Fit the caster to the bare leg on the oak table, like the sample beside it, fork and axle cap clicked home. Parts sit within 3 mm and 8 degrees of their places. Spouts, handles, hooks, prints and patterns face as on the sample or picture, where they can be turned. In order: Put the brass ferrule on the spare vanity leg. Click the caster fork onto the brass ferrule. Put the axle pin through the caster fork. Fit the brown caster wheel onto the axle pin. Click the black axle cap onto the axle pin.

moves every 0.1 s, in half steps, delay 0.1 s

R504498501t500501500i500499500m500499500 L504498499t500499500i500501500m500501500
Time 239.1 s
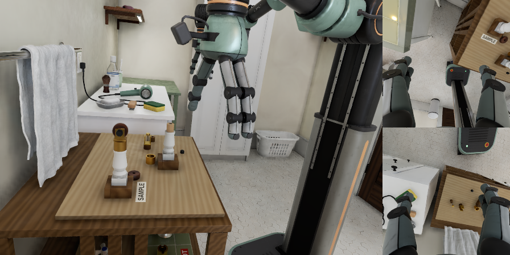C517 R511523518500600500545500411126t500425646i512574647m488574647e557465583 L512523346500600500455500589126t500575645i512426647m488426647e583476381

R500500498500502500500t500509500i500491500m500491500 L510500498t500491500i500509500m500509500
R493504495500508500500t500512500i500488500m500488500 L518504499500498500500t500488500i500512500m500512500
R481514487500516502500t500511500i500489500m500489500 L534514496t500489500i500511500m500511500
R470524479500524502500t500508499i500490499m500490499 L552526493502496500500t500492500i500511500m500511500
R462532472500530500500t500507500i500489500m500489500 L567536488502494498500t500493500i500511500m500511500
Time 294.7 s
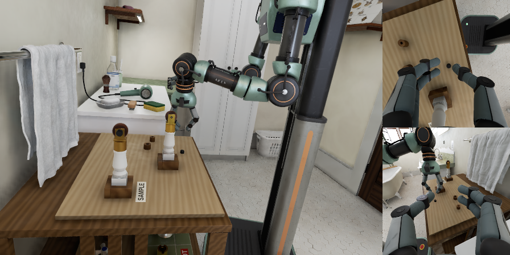C517 R489540524483516403402501518045t500468645i512530646m488530646e578522569 L499572469503598517598500481023t500521646i512480646m488480646e575523447

L507536481471500507500
L506526487478500504500
L505514493486502502500
L503506495
hold
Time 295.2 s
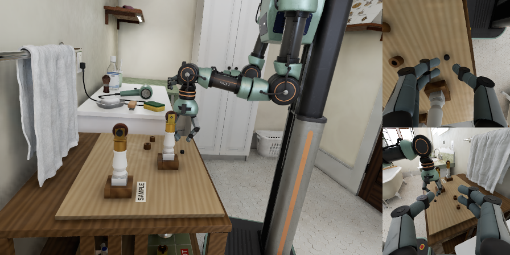C517 R489540524483516403402501518045t500468645i512530646m488530646e578522569 L500578466500600501598500480023t500521646i512480646m488480646e579523455

hold
hold
L502508498
L501522496498498500500
L501536496
L501542496
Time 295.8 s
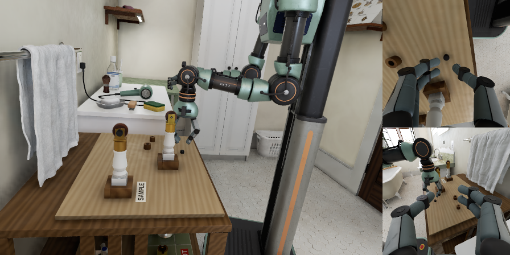C517 R489540524483516403402501518045t500468645i512530646m488530646e578522569 L500582465500600500598500481023t500521646i512480646m488480646e579523454

L499536496500500502500
L500526498
L502512500
hold
hold
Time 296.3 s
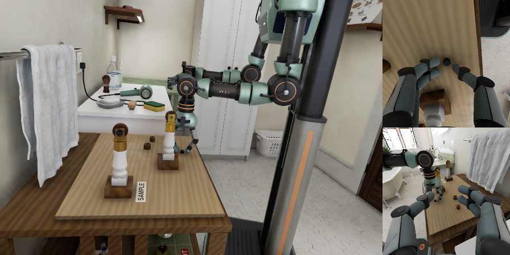C517 R489540524483516403402501518045t500468645i512530646m488530646e578522569 L500590464500600500598500481023t500521646i512480646m488480646e579523453

hold
L502500502t500495500i500504500m500505500
L502502502
L502502502t500495500i500504500
Lt500495500i500504500m500505500
Lt500495500i500504500m500505500
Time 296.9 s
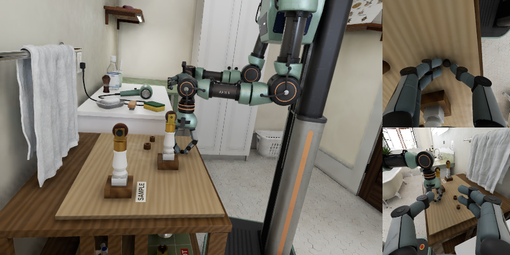C517 R489540524483516403402501518045t500468645i512530646m488530646e578522569 L500590465500600500598500481013t500515646i512484646m488485646e579523454

Lt500496500i500504500m500505500
Lt500499500i500501500m500501500
Lt500496498i500503499m500501499
Lt500493497i500505498m500503498
Lt500492496i500507497m500505498
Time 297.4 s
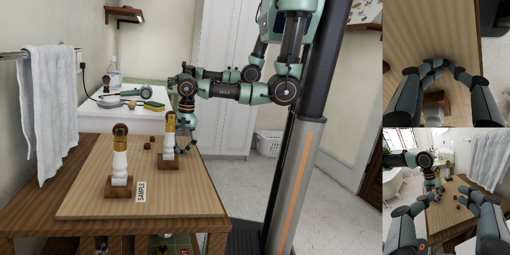C517 R489540524483516403402501518045t500468645i512530646m488530646e578522569 L500590465500600500598500481007t500512645i512486647m488490646e579523454

L502498500
L502488500t500493497i500508497
L502478500t500495499i500507498m500501500
L504472501504500499500t500498500i500506498m500498501
L507468505510500498500
